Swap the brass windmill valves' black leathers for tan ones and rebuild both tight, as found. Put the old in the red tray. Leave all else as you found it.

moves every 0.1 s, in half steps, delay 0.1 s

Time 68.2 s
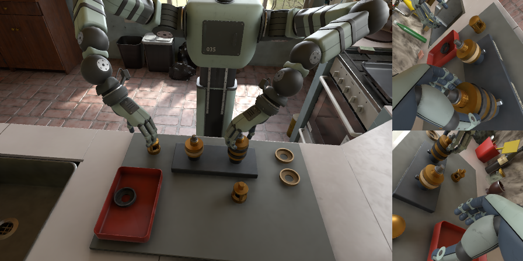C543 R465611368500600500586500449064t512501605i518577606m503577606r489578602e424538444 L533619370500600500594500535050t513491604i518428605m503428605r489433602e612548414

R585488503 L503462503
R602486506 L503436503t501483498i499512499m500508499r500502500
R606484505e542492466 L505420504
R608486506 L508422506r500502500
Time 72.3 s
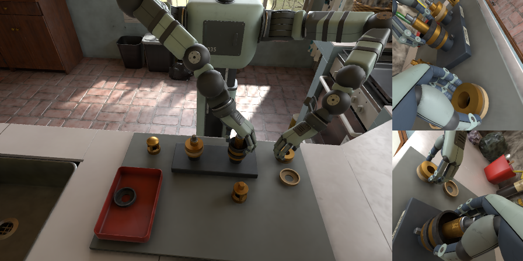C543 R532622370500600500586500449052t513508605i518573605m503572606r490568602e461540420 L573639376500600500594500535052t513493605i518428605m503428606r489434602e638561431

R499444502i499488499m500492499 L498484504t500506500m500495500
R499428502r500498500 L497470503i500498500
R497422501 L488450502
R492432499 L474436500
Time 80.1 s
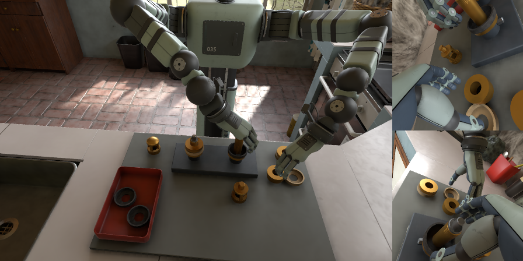C543 R532619370515596524586500449068t513499604i518579605m503579605r489580602e457546418 L567632356500600500584500554063t513499605i518422606m504423606r489423603e627557420

R498546504t500506500i500494500m500494500r500495500 L475504507500472500500
R498532504t500509500r500491500 L482510506498478499500
Rt500505500i500494500m500495500r500495500 L490524504498482499500
Rt500504500i500495500m500495500r500495500 L494532504500486500500
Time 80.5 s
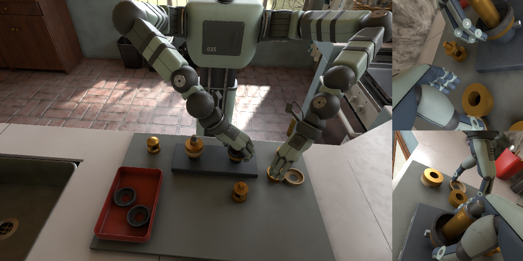C543 R532628370515596524586500449056t513505605i518574605m503574605r490574602e457551416 L562634357500600500573500569065t513500605i518422606m504422606r489422603e626557420

Rt500501500i500498500m501500500r500495500 L497530503500492500500
Rt500509500i500496500m500499500 L498522504500496500500i500501500m500502500r500501500
Rt501516499i500493500m500497499 Lt500496500i500505500m500505500r500505500
R497494503t501518498i500491500m500495499 L499502502500498500500t500492500i500508500m500509500r500508500
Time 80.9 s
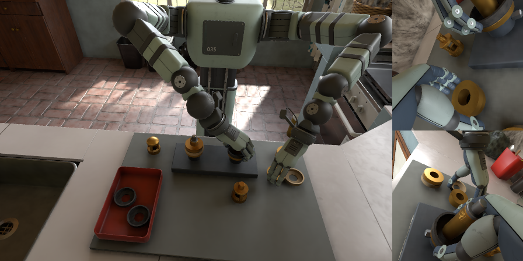C543 R532628370515596524586500449053t512507605i518572605m503573605r490569602e457551415 L562640357500600500569500573064t513500605i518422606m504423606r489422603e625559418

R497482503t501518498i499489499m500493499 Lt500490500i500510500m500505500r500505500
R499464502i499487499r500497500 Lt500492500i500499500m500505500r500504500
R499440502 Lt500498500m500500499r500504500
R499424502r500498500 Lt500502500i500501500m500501500r500505500
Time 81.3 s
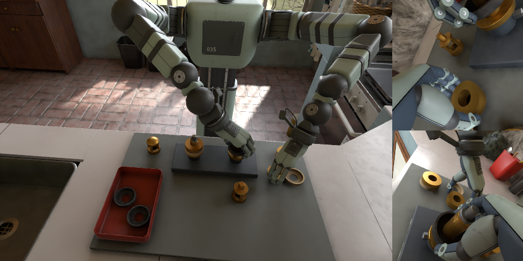C543 R532623370515596524586500449051t513508605i518572605m503572605r490567602e457549416 L562640357500600500568500573050t513491605i518427606m504430606r489429603e625559418

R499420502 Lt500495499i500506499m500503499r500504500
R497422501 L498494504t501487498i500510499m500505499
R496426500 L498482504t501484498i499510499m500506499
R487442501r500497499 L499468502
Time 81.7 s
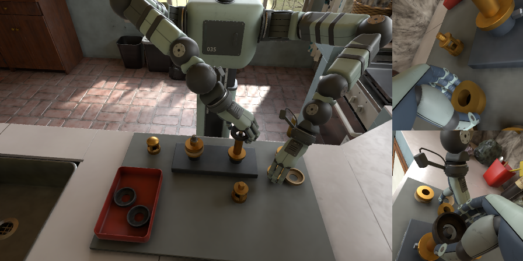C543 R532607370515596524586499449051t513508605i518572605m503572605r490566602e457541420 L562640357500600501568500573047t513490604i518429605m504431605r489434603e625559418

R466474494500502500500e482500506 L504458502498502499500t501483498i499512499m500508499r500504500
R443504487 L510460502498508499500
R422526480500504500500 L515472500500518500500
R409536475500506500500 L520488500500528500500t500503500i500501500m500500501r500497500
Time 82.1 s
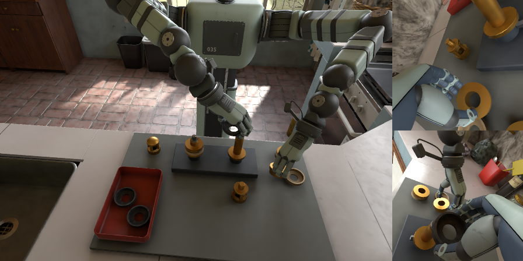C543 R524603367515596523585499448051t513508605i518572605m503572605r489565602e453539423 L564632357500600500571500570029t513479604i517437605m503436604r489437603e626556420

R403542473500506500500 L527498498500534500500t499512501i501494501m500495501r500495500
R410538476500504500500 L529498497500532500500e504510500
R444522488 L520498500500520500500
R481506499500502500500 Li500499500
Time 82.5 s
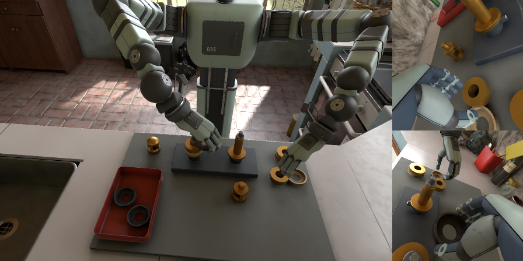C543 R506611362516596523583499445051t513508605i518572605m503572605r489565602e444543424 L569632356500600500585500553040t513487604i518434605m503433605r489433603e628557421

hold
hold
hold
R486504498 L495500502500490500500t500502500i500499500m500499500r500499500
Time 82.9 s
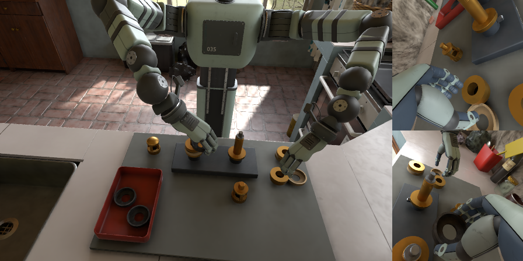C543 R505611362516596523583499444051t513508605i518572605m503572605r489565602e443544424 L570632356500600500585500552042t513488604i518433605m503433605r489433603e628557422

R470510494500502500500t500520497i500487499m501493499 L491500501500480500500t500505500i500495500m500496500r500496500
R447520487500504500500 L486502503500470500500t500508500i500492500m500493500r500492500
R427528483500504500500t499521497 L482502501500464500500t500510500i500490500m500490500r500490500
R414534477500504500500t500521497i499487499 L482502501500462500500
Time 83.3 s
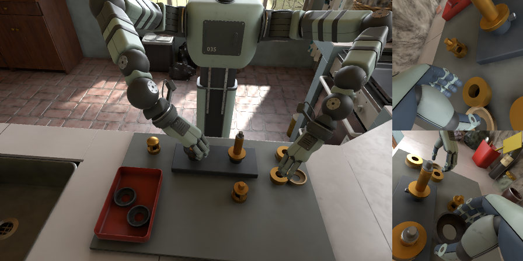C543 R498615359516596523582500443051t513508605i518571605m503572605r489565602e442545424 L568632356500600500576500565053t512493604i518427605m503428605r489427603e629557422

R409538475500504500500 L482502501500462500500m500496500
R407538474500506500500 L485504500500464500500
R409536475499506502500 L488508502501466498500
R412534476499506502500 L493518501501476498500
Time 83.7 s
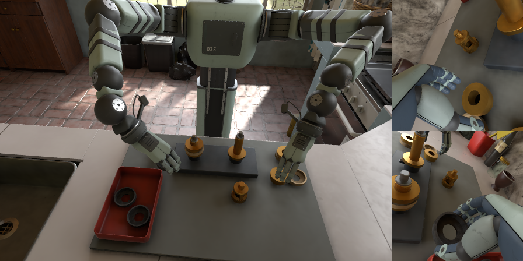C543 R479622353517596522580500440051t512508605i518571605m503572605r489565602e437552423 L565633355500600500556500583064t512499604i518422605m503422605r489422603e627557420

R420532478 L495530502500488500500
R440524484500502500500 L499534502500494500500
R463516491500502500500 L501528503t500497500i500502500m500502500r500501500
R484506498 L501514503t500493500i500505500m500505500r500504500
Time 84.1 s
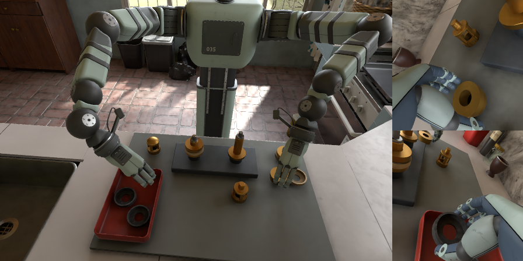C543 R464629348517596522579500438051t512508605i518571605m503572605r489565602e436560422 L564640355500600501548499588064t512499604i518422605m503422605r489422603e624558418

L500504504497498501500t500490500i500509500m500508500r500507500
Lt500494500i500510500m500510500r500510500
L501500503500500500500t500495500i499500500m500505500r500505500
Lt500499500i499500500m500500499r500504500
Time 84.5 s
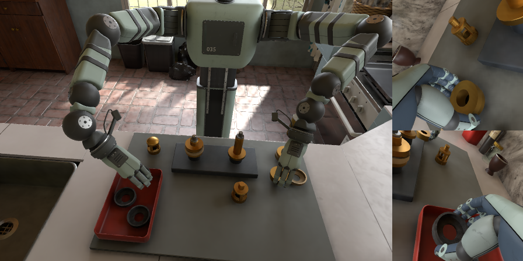C543 R463629348517596522578500438051t512508605i518571605m503572605r489565602e436561421 L564641355500600500547500588049t513492604i518429605m503430606r489430603e624559417

Lt500490500i500504500m500500499r500503500
L499498502t501483498i500509499m500503499
Lt501479497i500512499m500505500
L499498502m500506500
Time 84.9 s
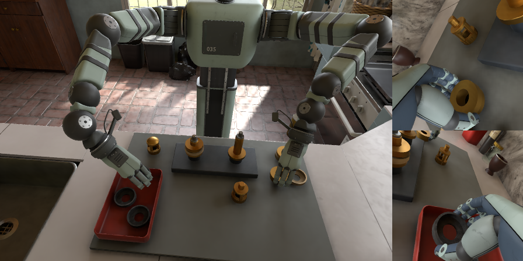C543 R463629348517596522578500438051t512508605i518571605m503572605r489565602e436561421 L564641355500600500547500588047t512489604i518429605m503430605r489433603e624559417

Rt502521497r500498500 Lt502480497i500513499m500507500r500503499
Lm500507499
hold
Li499513499
L498496504
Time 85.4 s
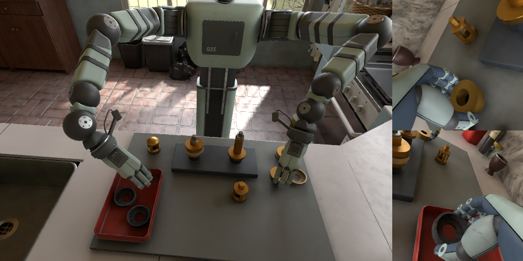C543 R463629348517596522578500438051t513508605i518571605m503572605r489565602e436561421 L564641355500600500547500588046t512489604i518429605m503431605r489436602e624559417

hold
hold
hold
R500514504 L501482503e500500500
R501530507 L501468503e501494503
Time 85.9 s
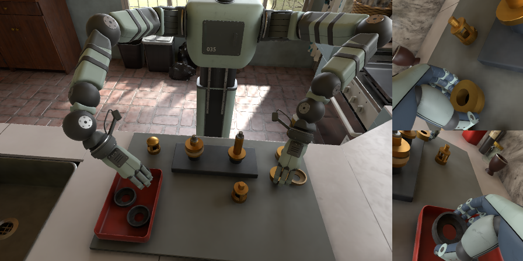C543 R463629348517596522578500438051t513508605i518571605m503572605r489565602e436561421 L564641356500600500547500588046t512489605i518429605m503431605r489436602e624559417

R501546507 L504456502
R501548507 L507452503500504500500
R500538504 L510462502500516500500
R501522503t501516498i499490499m500495499r501499500 L514480504500526500500
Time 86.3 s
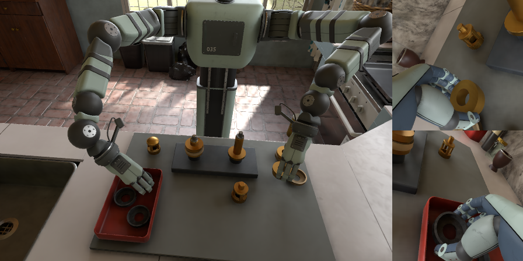C543 R463638349517596522578500438051t513508605i518571605m503572605r489565602e436566420 L564634356500600500548500588046t513489605i518429605m503431605r489436602e626556419

R501508503t500505500i500497500m500498500r500499500 L518494503500534500500
R500506504t499500500i500501500m500501500r500501500 L521498502498536499500
Rt499500500r499502500 L522500500498536499500
R500502504t499500500i500501500m500502500 L521498502499536502500
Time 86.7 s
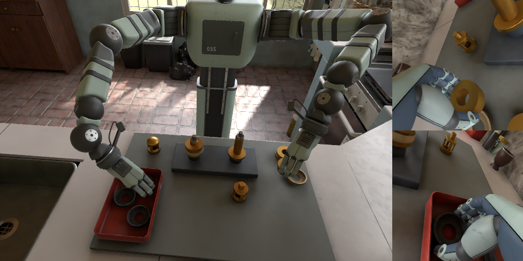C543 R463640348517596521578499438053t513506605i518572605m503572605r490564601e436568420 L568632356500600500566500575046t513489605i518429605m503431605r489436602e629556422

R500490504i500501500m500502500r500503501 L521498502500536500500
R500472504t500498500i500503500m500505500r500506501 L523500503500536500500
R500446506i500503500 L523498503500536500500
R499432513499498502500t500497500m500502500 L522498505500534500500
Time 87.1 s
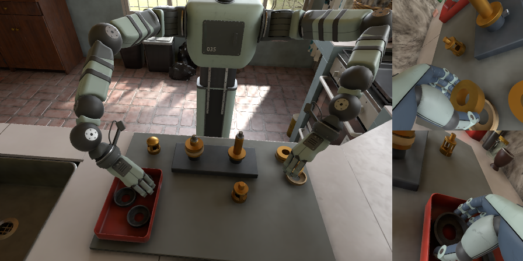C543 R463638348517596522578500438056t512505605i518574605m503574605r489567602e436566420 L572632356500600500584500555046t513489605i518429605m503431605r489436602e630557423

R504442538494496504500t500498500r500505500 L517496505500528500500
R507464566488494508500t500502500i500497500m500498500r500502500 L514498504500522500500
R509480593482490512500t500501500i500499500e448434567
R511484609479488513500t500506500i500496500e446442577 L500496504500504500500
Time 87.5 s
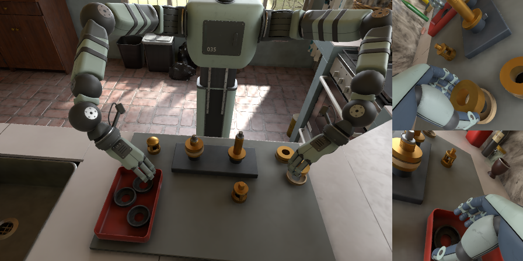C543 R464627355514597518580500440060t512503605i518575605m503576605r489573602e431553427 L577632356500600500593500536046t513489605i518429605m503431605r489436602e629556422

R513486614481488514500t500501500i500498500e452452580
R514488608482488512500t500501500
R511490583487490510500t500508500i500495500m500496500
R508494553492492508500t500501500i500499500m500499500
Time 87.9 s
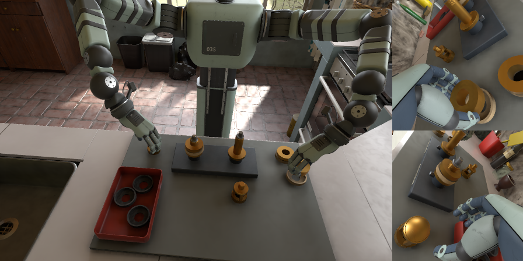C543 R466625376503600504584499446055t513506605i518572605m503575605r489572602e420542444 L577632356500600500594500535046t513489605i518429605m503431605r489436602e628557422

R504498526497496503500t500502500i500498500m500499500
Rt500497500i500502500m500499500
R500498504500500500500
hold
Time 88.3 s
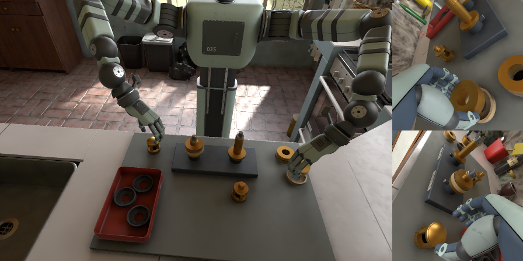C543 R467624383500600500586500449050t512509605i518570605m503573605r489572602e418540449 L577632356500600500594500535046t513489605i518429605m503431605r489436602e628557422

R500498504
hold
hold
L501508498
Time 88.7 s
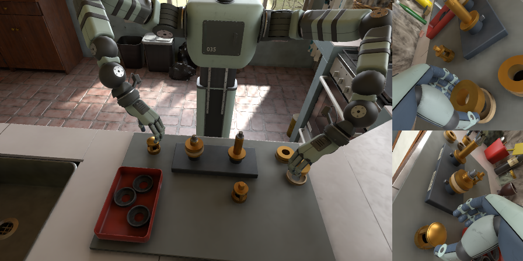C543 R467624383500600500586500449052t512507605i518571605m503572605r489572602e418540449 L577632356500600500594500535046t513489605i518429605m503431605r489436602e628557422

L502518496t501480496m502506499
L503526497
L503528499
L501522503
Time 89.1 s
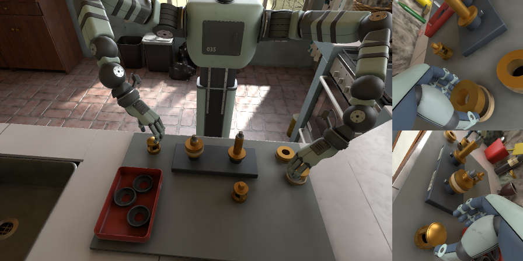C543 R467624383500600500586500449052t512507605i518572605m503572605r489572602e418540449 L577636355500600500594500535046t513489605i518429605m504431605r489436602e628558420

L498514504t501486498i499510499m500505499
Lt500495500i499503500m500502500
Lt500501500i500499500m500499500
Lr500499500
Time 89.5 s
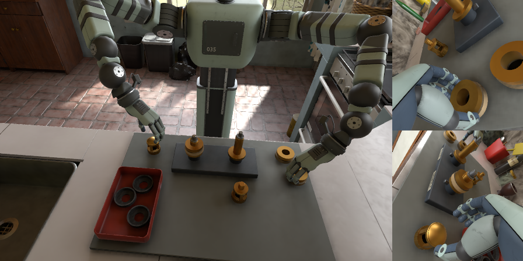C543 R467624383500600500586500449052t512507605i518572605m503572605r489572602e418540449 L577640355500600500594500535047t512489605i518429605m504430605r489436602e627560420

Li500499500m500499500r500498500
Lt500501500i500499500m500499500
Lt500502500i500497500m500497500r500496500
L501502503507498503500t500508500i500494500m500494500r500491500
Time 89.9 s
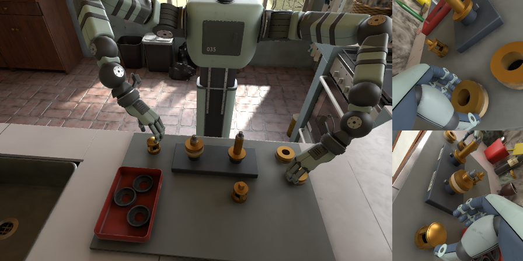C543 R467624383500600500586500449052t512507605i518572605m503572605r489572602e418540449 L577640355500600500594500535051t512491605i518427605m504429606r489434602e627560420

L502504501517500507500t500510500i500491500m500491500r500486500
L502510501525500508500t500508500i500494500m500494500
L502512501530500510500i500498500r500494500
L502510501528500510500i500502500
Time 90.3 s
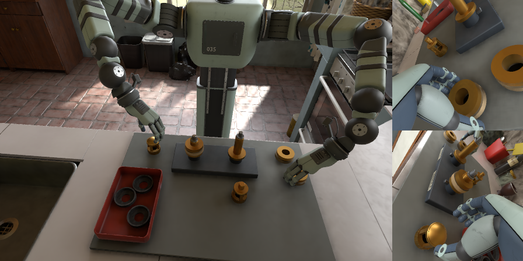C543 R467624383500600500586500449052t512507605i518572605m503572605r489572602e418540449 L577641355495599513594500535068t512500605i518419606m504420606r489421602e625562417

L501506503520500508500t500499500i500501500m500501500r500503500
L501502503511500505500t500495500i500504500m500505500r500506500
Lt500492500i500506500m500508500
Lt500491500i500510500m500505500r500506500
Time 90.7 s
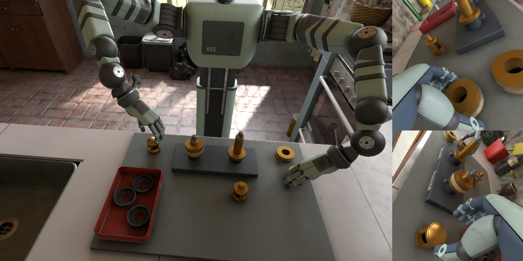C543 R467624383500600500586500449052t512507605i518572605m503572605r489572602e418540449 L577642355490596526594500535063t512499605i518422606m504423606r489425602e620565413

L500500504t500496500i500504500m499501500r500505500
Lt500496500i500498500m500499500
Lt501495500i500502500m500502500r500503500
Lt501488499i500508500m500504499
L498498504t501482498i499512500m500507499
L489488506
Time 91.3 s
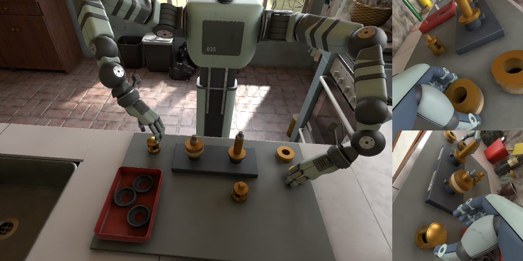C543 R467624383500600500586500449052t512507605i518572605m503572605r489572602e418540449 L577642356490596526594500535053t512491605i518426605m504426605r490430602e620565413

L476474510t501482497i499512499m500508499r500503500
L456448516i500512499
L439428522e500470506
R498498504 L426416526m500506499
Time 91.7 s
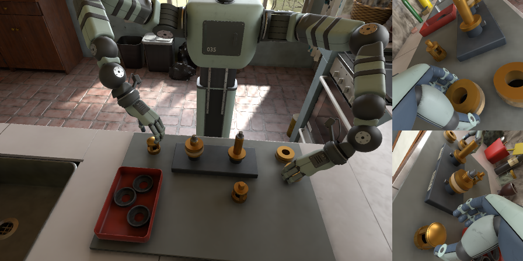C543 R467624383500600500586500449052t512507605i518572605m503572605r489572602e418540449 L573638357490596526594500535050t512491604i518427605m503428605r490433602e620562414

L423416529
L424416527
L426418528
L426418528
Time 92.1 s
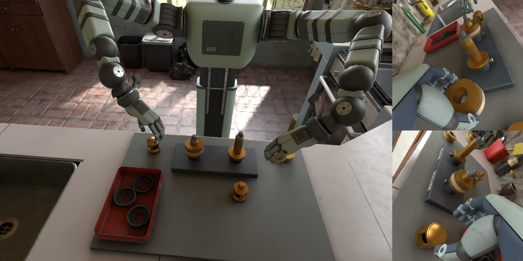C543 R467624383500600500586500449052t512507605i518572605m503572605r489572602e418540449 L557621362490596526594500535050t512491604i518427605m503428605r490433602e620554415

L426420528500502500500
L423434529
L424458527e465486485
L444488520t502483498i499511499e474502485
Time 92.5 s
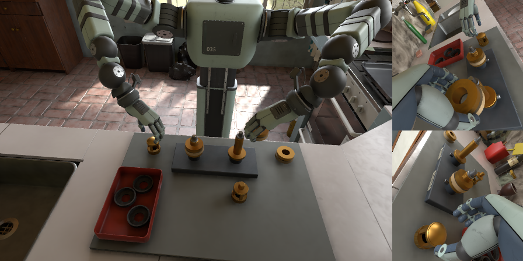C543 R467624383500600500586500449052t512507605i518572605m503572605r489572602e418540449 L541606367490596526594500534050t512491604i518427605m503428605r490433602e614547415

L468510515
L488512508
Lt501484499i500510500m501505500
Lt501485499
